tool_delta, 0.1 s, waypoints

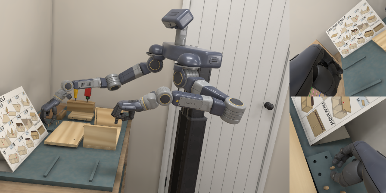R -503 613 1555, 2 100 1, -79 2 -61, 15, tips 15 32 124, 24 62 126, 6 62 125, -10 40 66, -22 39 59. L -78 422 1148, -42 91 0, 91 42 -1, 0, tips 21 -44 80, 18 -48 125, 6 -44 74, -10 -40 66, -22 -39 60. Base. Camera 678, 3 25 97, 99 -10 0

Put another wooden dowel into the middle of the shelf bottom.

R503500510498500501493t500504500i500495500m500495500r500500499l500500500 L500500500t500500500i500500500m500500501r500500500l500500500 B500500500
